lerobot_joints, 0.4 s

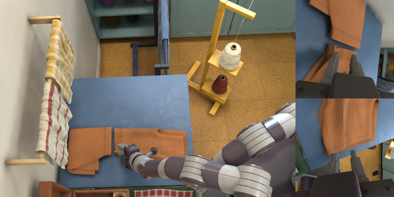R joints -70 55 8 84 -38 48 56, 308 185 876, 39 -28 -88, 60 -65 47, 27. L joints 22 16 85 49 133 24 -95, 563 316 877, 76 -2 -65, 52 -57 64, 26. Torso joints 728. Base. Camera 191 477 2246, 29 -28 -91, -76 -65 -5
{"right_j1.pos": -69.8, "right_j2.pos": 55.4, "right_j3.pos": 7.6, "right_j4.pos": 84.5, "right_j5.pos": -38.5, "right_j6.pos": 47.7, "right_j7.pos": 55.7, "right_grip.pos": 28, "left_j1.pos": 21.5, "left_j2.pos": 15.5, "left_j3.pos": 85.2, "left_j4.pos": 49.3, "left_j5.pos": 133.2, "left_j6.pos": 24.4, "left_j7.pos": -94.9, "left_grip.pos": 27, "t1.pos": 728.1, "forward.pos": 0.0, "left.pos": 0.0, "turn_left.pos": 0.0}

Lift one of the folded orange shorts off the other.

{"right_j1.pos": -70.6, "right_j2.pos": 52.2, "right_j3.pos": 8.2, "right_j4.pos": 84.5, "right_j5.pos": -36.8, "right_j6.pos": 49.9, "right_j7.pos": 54.1, "right_grip.pos": 28, "left_j1.pos": 22.6, "left_j2.pos": 9.2, "left_j3.pos": 84.6, "left_j4.pos": 56.8, "left_j5.pos": 132.1, "left_j6.pos": 25.1, "left_j7.pos": -94.8, "left_grip.pos": 27, "t1.pos": 726.5, "forward.pos": -0.1, "left.pos": -0.3, "turn_left.pos": 0.0}
